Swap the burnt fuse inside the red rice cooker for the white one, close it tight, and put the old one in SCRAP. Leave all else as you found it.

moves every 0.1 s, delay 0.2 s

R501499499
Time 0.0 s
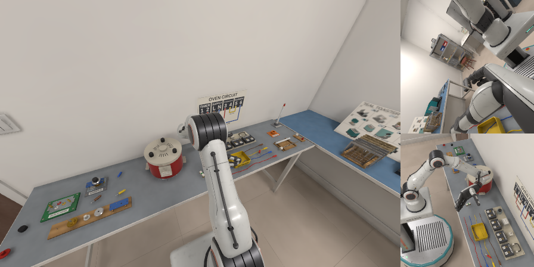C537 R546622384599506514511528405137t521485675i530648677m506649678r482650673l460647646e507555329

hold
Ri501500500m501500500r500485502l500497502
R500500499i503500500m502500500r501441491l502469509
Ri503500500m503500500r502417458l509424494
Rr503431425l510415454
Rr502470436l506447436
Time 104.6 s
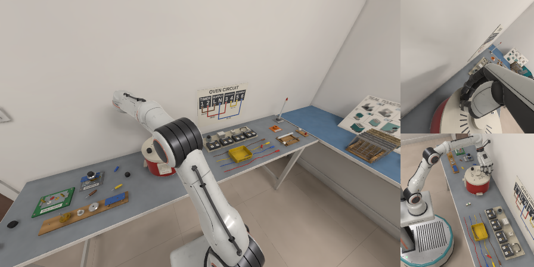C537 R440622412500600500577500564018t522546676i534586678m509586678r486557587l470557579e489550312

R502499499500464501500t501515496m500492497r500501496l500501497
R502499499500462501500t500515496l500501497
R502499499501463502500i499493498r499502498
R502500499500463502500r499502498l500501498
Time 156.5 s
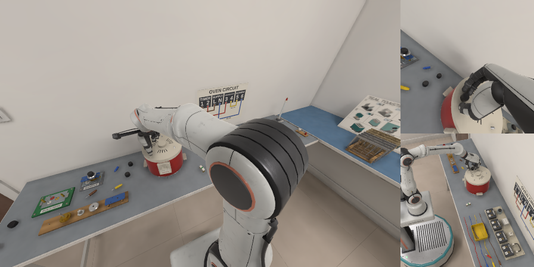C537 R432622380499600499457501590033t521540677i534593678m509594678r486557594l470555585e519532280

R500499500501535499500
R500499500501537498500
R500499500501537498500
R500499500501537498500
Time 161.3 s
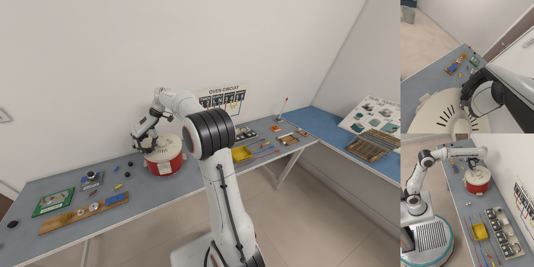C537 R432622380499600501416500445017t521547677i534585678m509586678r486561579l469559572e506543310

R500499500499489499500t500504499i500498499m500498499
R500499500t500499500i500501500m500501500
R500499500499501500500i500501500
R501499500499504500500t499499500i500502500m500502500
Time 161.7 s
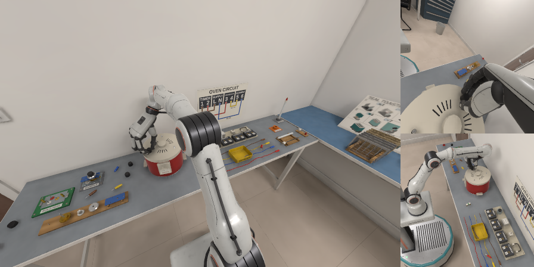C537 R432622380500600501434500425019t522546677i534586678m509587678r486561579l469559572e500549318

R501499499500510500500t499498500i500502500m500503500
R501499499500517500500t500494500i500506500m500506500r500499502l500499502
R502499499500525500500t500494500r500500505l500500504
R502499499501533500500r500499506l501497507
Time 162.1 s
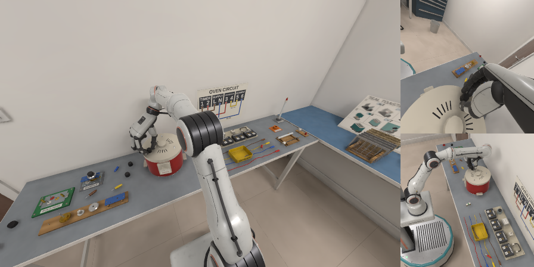C537 R431622380500600500426500433024t521544677i534588678m509590678r486561580l469559572e501548317

R502498498501537500500t500499500r500495506l501499504
R501498498501538500500r500496506l501497505
R501499498502538501500r500499506l501499506
R501498498502537501500r500501505l501498504
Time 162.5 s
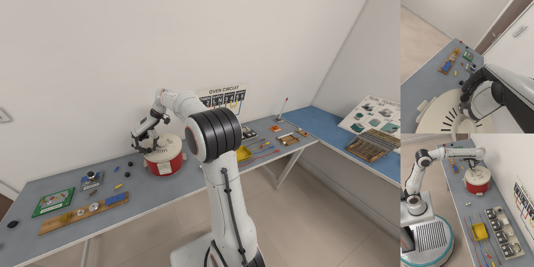C537 R432622380501600499403501476033t521539677i534593678m509594678r486557587l469557579e508541307

R502498498502535500500r500500503l500500503
R501498499502532500500r500500502l500500501
R501499498502530500500
R501499498502527500500
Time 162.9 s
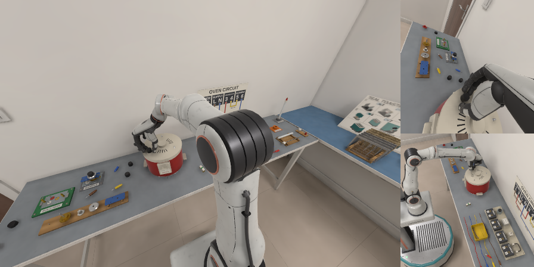C537 R432622380501600498404501529033t521539677i534593678m509594678r486557593l469555584e515534292

R501499499502525500500
R500498499502523500500
R500498499501522499500
R500499499501520499500
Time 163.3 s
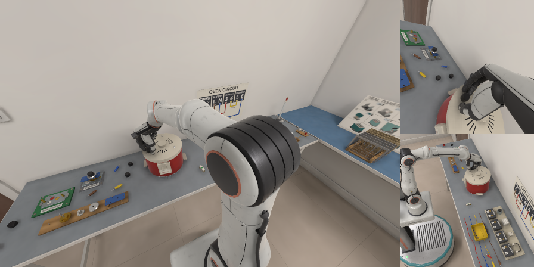C537 R432622380499600499426500567033t521539677i534593678m509594678r486557594l469555585e519532281

R500499500501521499500
R501499499501522499500
R501499499501524499500
R500499499501527499500
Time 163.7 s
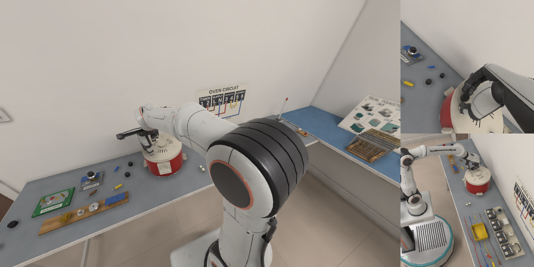C537 R431622380500600499447501585033t521539677i534593678m509594678r486557594l469555585e519532280

R500499500501531499500
R500498501501534499500
R500498501501536499500
R500499500501537498500
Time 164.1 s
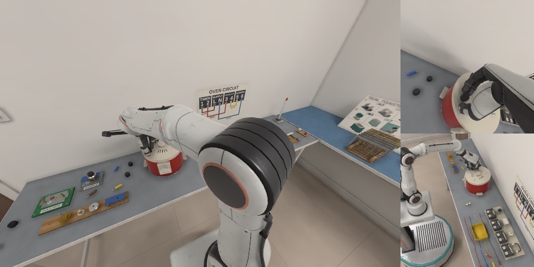C537 R431622380499600499494501600033t521539677i534593678m509594678r486557594l469555585e515532282

R500500500501538498500
R500500500500538498500
R500500500500537499500
R500500500499535499500t500504500i500497500m500497500
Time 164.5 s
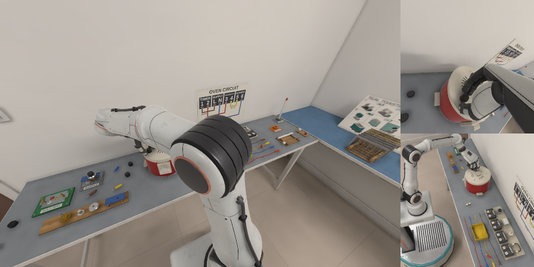C537 R431622380499600501548500588033t521539677i534593678m509594678r486557594l469555585e502536289

R500500499499530499500t500506500i500495500m500495500
R500500499499522499500t500506500i500495500m500495500
R501500499499511499500t500506500i500495500m500495500
R502499500500505499500t500505500i500495500m500495500
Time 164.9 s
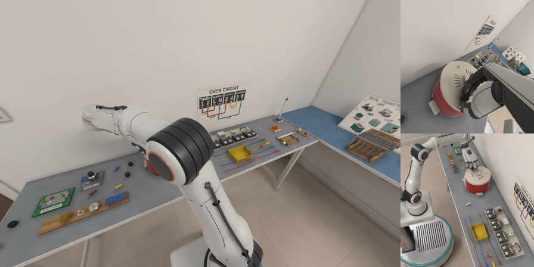C537 R431622380499600501579500561025t521543677i534589678m509590678r486557594l469555585e493541295

Rt500500499i500494500m500500499
R501500499t501506498i499498499m500498499r500500499
Rt501512496i499497498m500495497r500500496l501501497
Rt501514496i499496498m500494498l501501496
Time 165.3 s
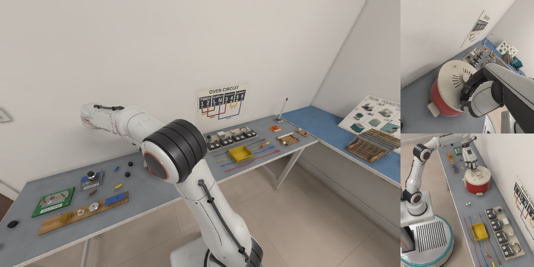C537 R431622380500600501583500555020t521545677i534585679m509588678r486557594l469555585e489544298

Rt501512497r500500496
Rr500500496l501501496
R502498500500499500500r500500496
R502498500499492501500r500501496l501501497
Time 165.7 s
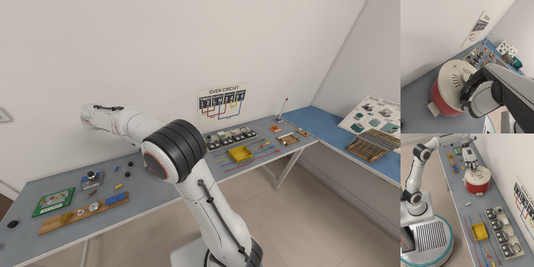C537 R431622380500600500583499555018t521547676i534586678m509587678r486557589l470556581e489544298

R502499499499484501500r500501496l500501497
R502498499500474500500t501513497m499494498r499501496l500501497
R502498499500466500500t501515496i498494498r499501496l500501497
R502499499500463501500t500516496i498493498m499493498l500501497
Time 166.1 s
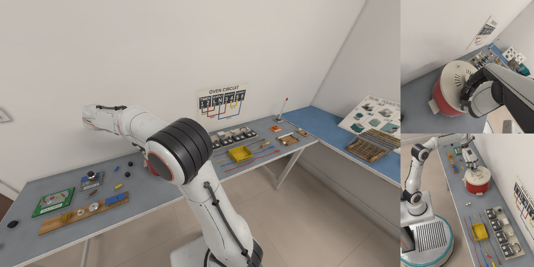C537 R431622380501600499568500573018t522547677i534585678m509587678r486558583l470558575e495540294

R503499499500462501500t500516495m500493497r500502498
R503499499501462501500r500502498
R503499499500463502500l500500499
R503499500500463502500
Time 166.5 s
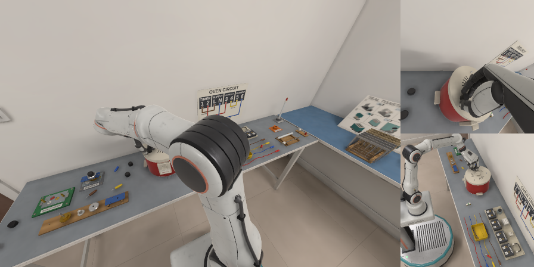C537 R431622380501600499519500598017t523547677i534586678m509586677r486560580l469559573e509534285

R502500500500464502500
R502500499500468501500
R502500499500472501500
R502500500500475502500t498515495i499492497r499501500
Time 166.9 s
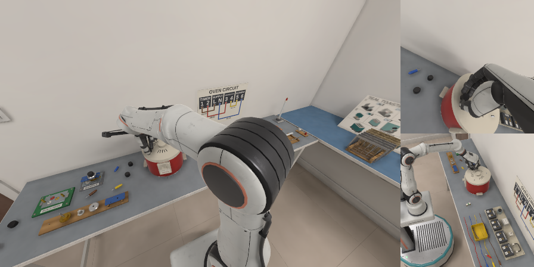C537 R431622380501600500467501594017t523548676i534586678m509586677r486560579l469559572e517532280

R502500500499477502500
R502500500499478501500
R501500500499479501500
R501499500499479501500
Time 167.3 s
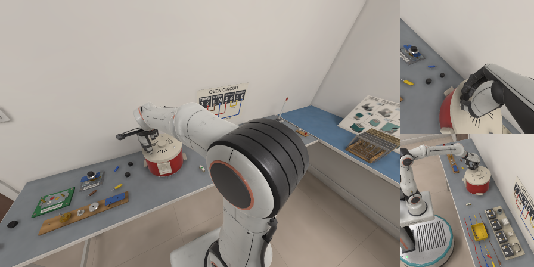C537 R432622380501600500436501577017t522548676i534586678m509586677r485561580l469559572e519532280

R501499500499477501500
R501500500500476501500
R501499500499474501500
R501499500499472501500
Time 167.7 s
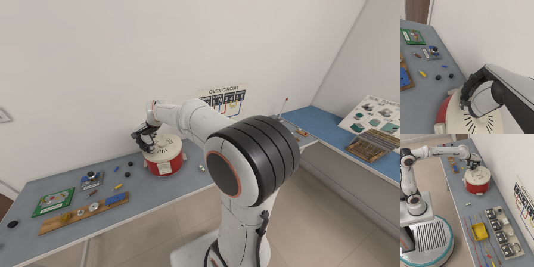C537 R432622380501600501414501551017t522547676i534585677m509586677r485561580l469559572e518532284

R501499500499469502500
R501499500499467501500
R500499500498464501500
R500499500498463500500
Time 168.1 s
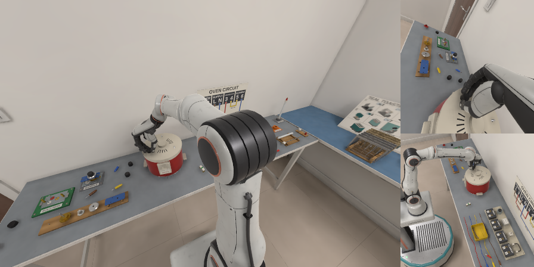C537 R432622380500600501401500515017t521548676i534586677m509587677r485561580l469559572e515534291

R500499500498462500500
R500499500498462500500
R500499500498462500500
R500499500498469500500
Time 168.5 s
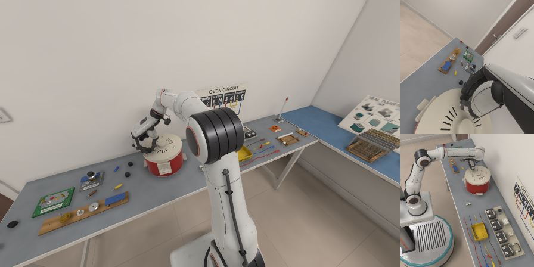C537 R432622380500600501411500454017t521547676i534585677m509586677r485561580l469559572e507542309

R500499500498477499500t499513496i499494498m500495498
R500499499499487499500t499506498i499498499m500498499
Rt500499500i500501500m500501500
Rt500499500i500501500
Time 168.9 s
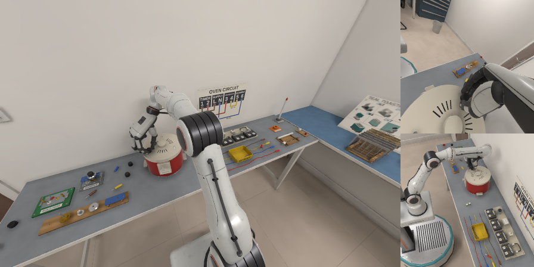C537 R432622380499600501432500427018t522547676i534585677m509586677r485561580l469559572e501548318

R500499500499502500500t500499500i500502500m500502500
R501499500499508500500t500499500i500502500m500502500
R501499499500515500500t500496500i500505500m500505500r500500501l500500501
R501498498501524500500t500494500i500505500r500498506l500499502
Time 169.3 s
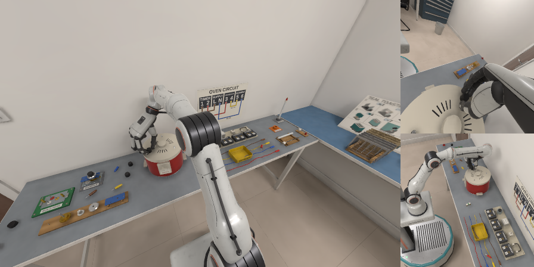C537 R432622380500600500430500429023t522544677i534588677m509589677r485561580l469559572e501549318

R502498498501533500500t500496500r500498505l501497507
R502498499501537500500r500498509l501498504
R502499499501537501500l501498507
R501499498501537501500r500499507l501499506
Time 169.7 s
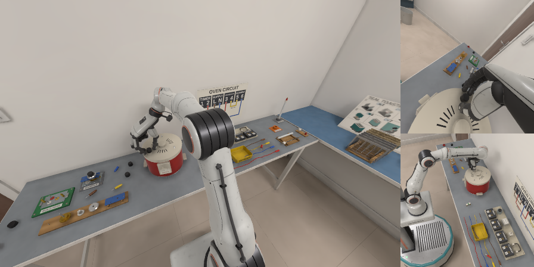C537 R432622380501600499406501466032t521540677i534593677m509593677r486558586l469557578e508541307

R501499498501538500500r500500503l501499506
R501498498502536500500r500500502
R501498498502534500500r500499501
R501498498502530500500
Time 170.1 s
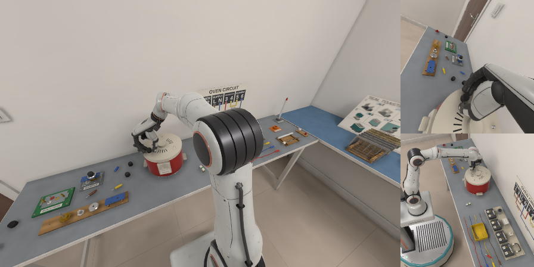C537 R432622380501600498402501521032t521539677i534593677m509593677r486558593l469555584e514534292

R501499499502527500500
R501499499502525500500
R501499499502523500500
R500498499502522499500
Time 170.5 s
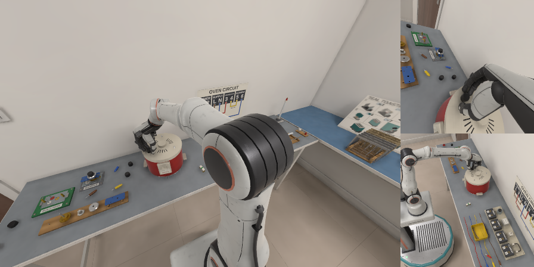C537 R432622380500600498417501555032t521539677i534593677m509593677r486557594l470555585e517533285

R500499499501522499500
R500499499501522499500
R501499499501521499500
R501499499501523499500
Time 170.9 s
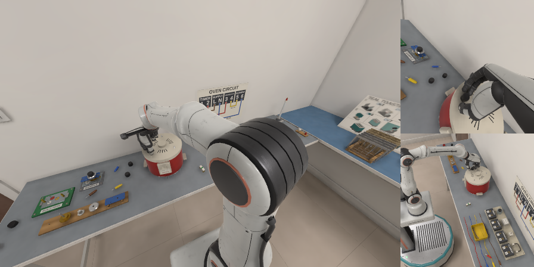C537 R431622380500600499443501582032t521539677i534593677m509593677r486557594l470555585e519532280

R500499500501526499500
R500499500501530499500
R500498500501534499500
R500498500501536499500
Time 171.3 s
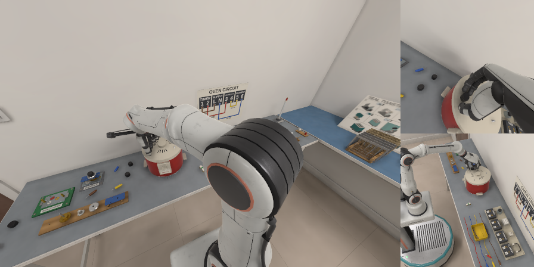C537 R431622380499600499478501598032t521539677i534593677m509593677r486557594l470555585e517532280

R499499500501537498500
R499500500501538498500
R500500500500537498500
R500499500500537499500
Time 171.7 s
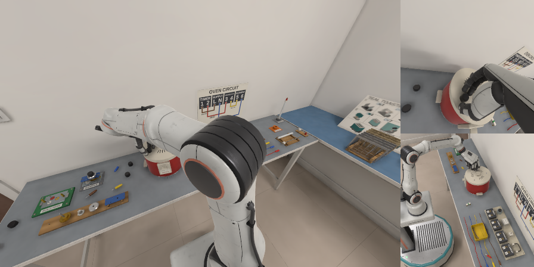C537 R431622380499600500533500594032t521539677i534593677m509593677r486557594l470555585e507535286

R500499500500537499500t500502500m500499500
R500500499499531499500t500505500i500497500m500496500
R500501499499523499500
R501500500499513499500t500504500i500497500m500496500
